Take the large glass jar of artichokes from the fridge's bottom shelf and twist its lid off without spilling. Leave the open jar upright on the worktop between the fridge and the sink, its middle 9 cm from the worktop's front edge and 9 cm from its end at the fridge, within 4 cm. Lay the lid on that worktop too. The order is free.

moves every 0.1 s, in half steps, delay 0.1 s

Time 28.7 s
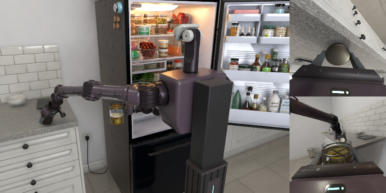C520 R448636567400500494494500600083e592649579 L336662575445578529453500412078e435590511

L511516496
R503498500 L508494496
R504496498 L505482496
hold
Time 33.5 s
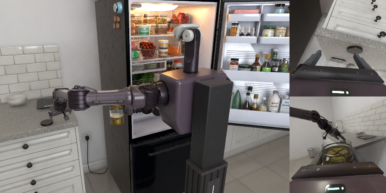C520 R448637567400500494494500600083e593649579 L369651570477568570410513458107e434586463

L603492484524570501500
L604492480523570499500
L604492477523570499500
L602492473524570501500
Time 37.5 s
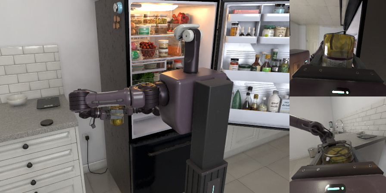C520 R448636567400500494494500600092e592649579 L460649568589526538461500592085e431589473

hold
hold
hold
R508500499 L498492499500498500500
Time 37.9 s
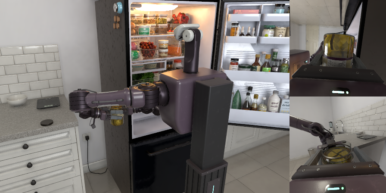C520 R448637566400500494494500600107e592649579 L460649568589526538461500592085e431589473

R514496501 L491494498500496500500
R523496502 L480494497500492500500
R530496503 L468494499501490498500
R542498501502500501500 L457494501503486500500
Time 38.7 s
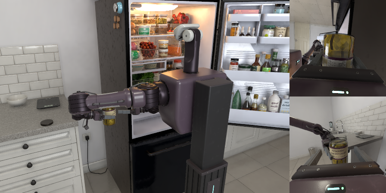C520 R462636568400500494494500600107e607649581 L443649570579526556443500582085e433591467

R542498501 L423494520500466500500
R532498501 L424496526500464500500
R522500501 L423494527502462501500
R513498500 L423494527502460501500
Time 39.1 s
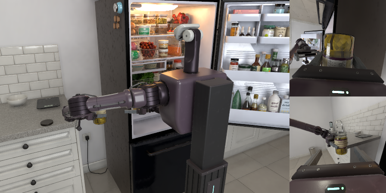C520 R469637568400500494494500600107e614648581 L425649575562526574423500564085e433593465

R508498499 L424494529502460501500
L423492530503462500500
L421492529503462500500
L420492528500460500500
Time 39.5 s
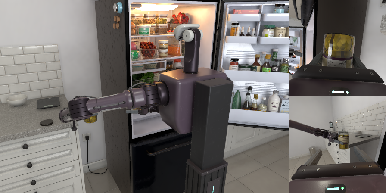C520 R470637568400500494494500600107e615648581 L408649582538526589408500539085e433595465

L423492527500460500500
L424492526502462501500
L422492525502462501500e494510528
L422490525502460501500e494506528
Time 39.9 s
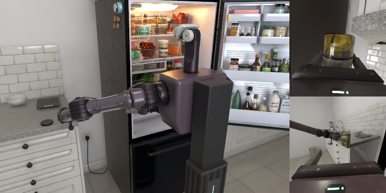C520 R470637568400500494494500600107e615648581 L389649588511526596401501511085e433597469

L422490525502460501500
L421492523502462501500
L422490522502462501500
L427492521500462503500
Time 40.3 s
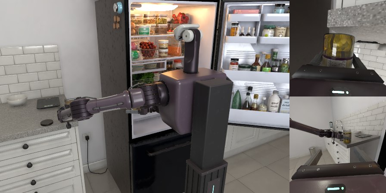C520 R470637568400500494494500600107e615648581 L371650593483526595402501482085e432600475

L437494518500466503500
L448494514502472501500
L457496511502478501500
L470498507502484501500
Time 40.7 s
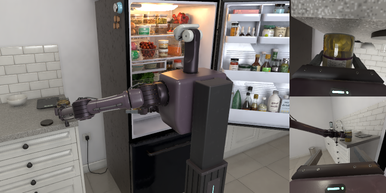C520 R470637568400500494494500600107e615648581 L357651597461526588409500460085e432603483

L481496506502488501500
L493496502
L503496500
L504494498
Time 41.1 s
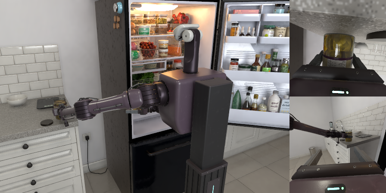C520 R470637568400500494494500600107e615648581 L353652599455526586411501453085e432604486

hold
hold
hold
hold
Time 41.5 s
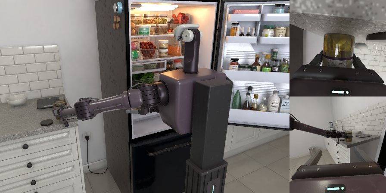C520 R470637568400500494494500600107e615648581 L353653599455526586411500453085e432604486

hold
R506496499 L504492498500498500500
hold
R506498499
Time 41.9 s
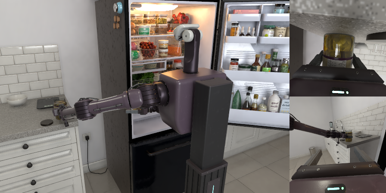C520 R470637568400500494494500600107e615648581 L353653599454526585412501453085e432604486

hold
hold
L505492496
L505498496
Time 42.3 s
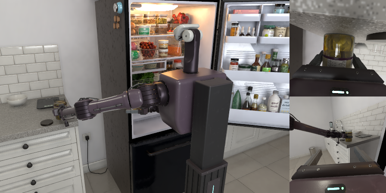C520 R470637568400500494494500600107e615648581 L353653599454526585412501453085e432604486

L505502496
L506504499
L506504499
L506510499
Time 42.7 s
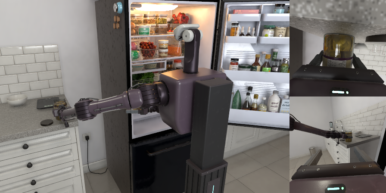C520 R471637568400500494494500600107e615648581 L353654598454526585412500453085e432605487

L506514499
L504520498
L500500500500500500500
L503500500
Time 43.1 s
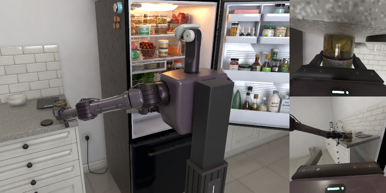C520 R471636568400500494494500600107e615648581 L353654599454525585412499453085e433606488

hold
hold
hold
hold
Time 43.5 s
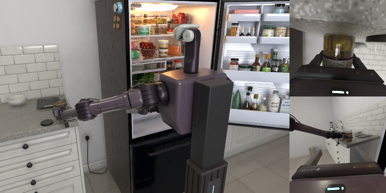C520 R470637568400500494494500600107e615648581 L353654599454525585412499453085e433606487

hold
hold
L507500498498500499522
hold
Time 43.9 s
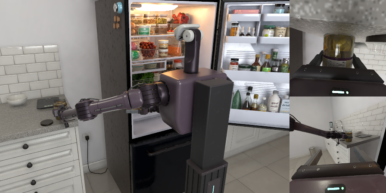C520 R471637568400500494494500600107e615648581 L353654599454525585412499453085e433606487

hold
hold
hold
hold
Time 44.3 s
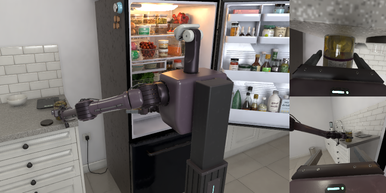C520 R471637568400500494494500600107e615648581 L353654599454525585412500453107e433606487

L504494495
L508492489
L515490476
L521486465
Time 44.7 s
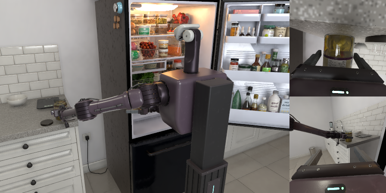C520 R471637568400500494494500600107e615648581 L354653597454526585412500453107e432604483

L526484455
L533480445
L536478437
L536478437
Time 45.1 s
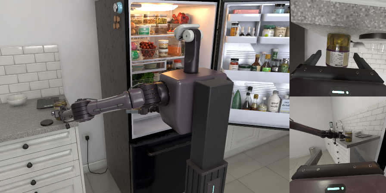C520 R471637568400500494494500600107e615648581 L360650586454526585412500452107e433599469

L533480442
L528484451
L522488464501502498500
L516492475
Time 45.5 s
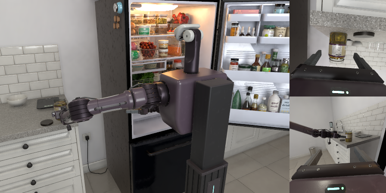C520 R471637568400500494494500600107e615648581 L366646574454526585412500452107e436593458

L511494486
hold
hold
hold
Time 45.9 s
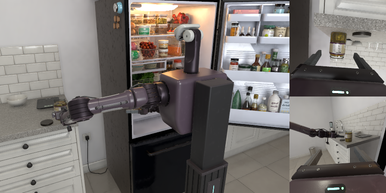C520 R471637568400500494494500600107e615648581 L367646572455526585412501453107e436592456

hold
hold
L500498500
L498498499
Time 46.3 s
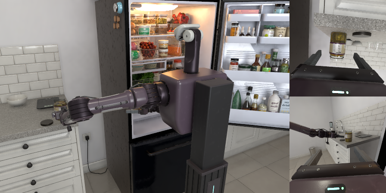C520 R471637568400500494494500600107e615648581 L367646572455526585412501453107e436592457

hold
hold
L503496500
hold
